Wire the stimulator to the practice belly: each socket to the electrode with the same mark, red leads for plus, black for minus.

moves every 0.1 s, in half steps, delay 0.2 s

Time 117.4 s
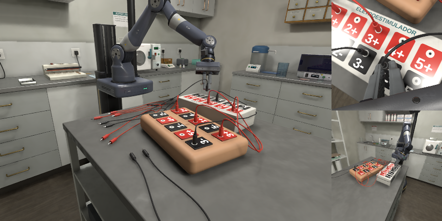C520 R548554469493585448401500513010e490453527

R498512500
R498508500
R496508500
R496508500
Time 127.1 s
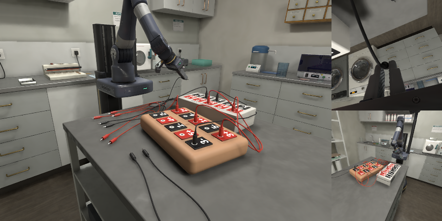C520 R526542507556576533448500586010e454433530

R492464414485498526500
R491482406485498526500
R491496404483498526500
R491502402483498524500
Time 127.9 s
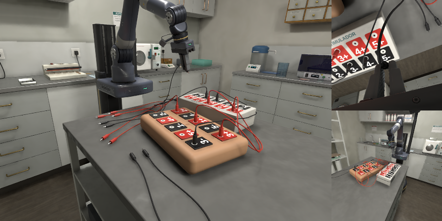C520 R523531470520597514445499583010e462440518

R489502404481500524500
R489502404481498524500
R491502402483498524500
R491504402483500526500
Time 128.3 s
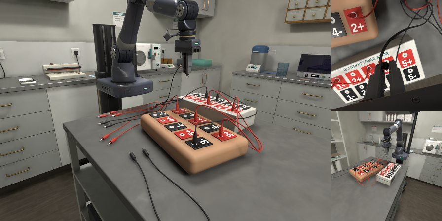C520 R521532448502600502444500583010e470449508

R489512406481500526500
R490524410481498524500
R491540418481498524500
R493566441481500524500
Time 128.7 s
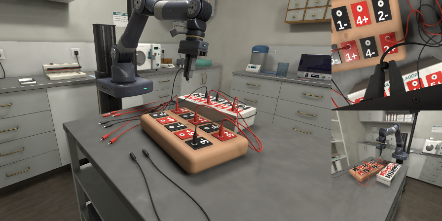C520 R520535427482598489443499582010e478464497

R496582467481500524500
R499574488481500524500
R498558498483500524500
R498532502490498515500
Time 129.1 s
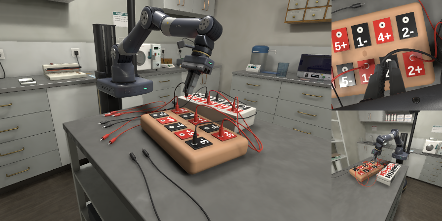C520 R518550415464590476443500582010e486479492

hold
hold
hold
R500512502
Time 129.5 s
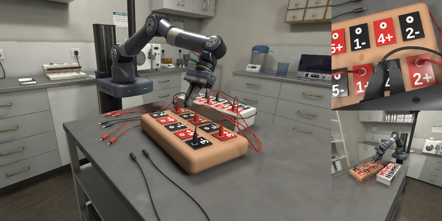C520 R518556415457585470443500582010e488482493

R502524502
R500522502
R498512502
R498508502
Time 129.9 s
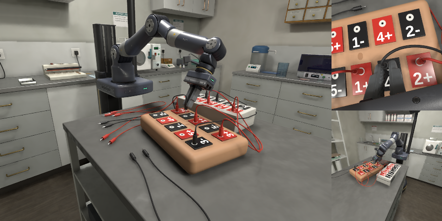C520 R519559415457585470443499582010e489484492

R498508502
R498510502
R498510502
R500514502
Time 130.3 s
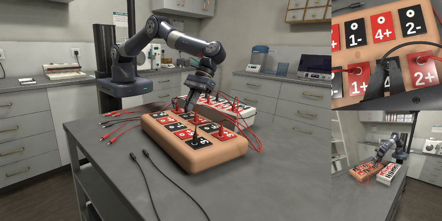C520 R519561416457585470443499582010e489484492

R500518502
R500522502
R500528502
R500524502
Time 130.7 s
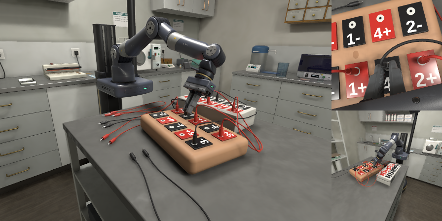C520 R518563416456585470443500582010e490486492

hold
hold
R500512502
R500502502
R500498502
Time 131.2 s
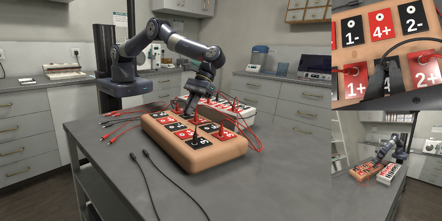C520 R518564416456584470443500582010e490486492

R500496502
hold
hold
R500496502500500498517
hold
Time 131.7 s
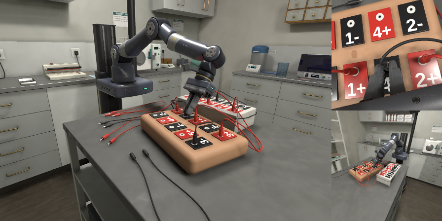C520 R518564415456585470443499582010e489486492

R500496502
hold
hold
hold
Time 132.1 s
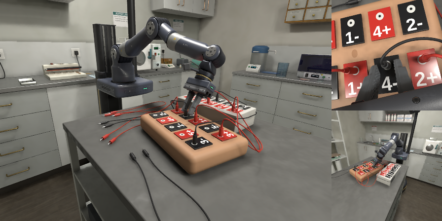C520 R519564416457585470443499582027e489485492

R500494502500500500494
R505484507
R511472511
R515464514
R515458514502494496500
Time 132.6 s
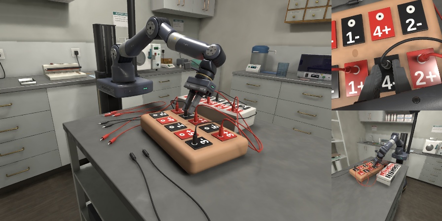C520 R520562417457585471443499582021e490484493

R515454514507480491500
R507452513510468487500
R497454510512466487500
R484460512514466487500
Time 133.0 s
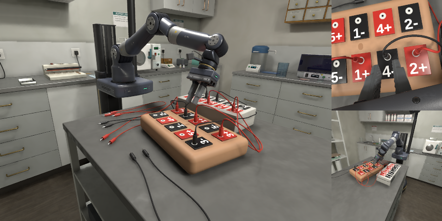C520 R524553419464588469435500576021e487474496

R470474519513466489500
R457482523513466489500
R453488525515466490500
R453492525517466492500
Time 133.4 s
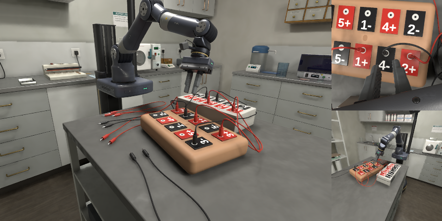C520 R519546423480593471417500556021e477460501

R453494525517466494500
R455494523517466494500
R453496523517466496500
R453496523519466496500
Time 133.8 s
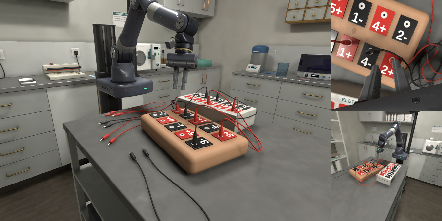C520 R509544428493597479406500533021e467451503

R455496525518466498500
R453498525518466500500
R453498523518466500500
R453498523518466500500
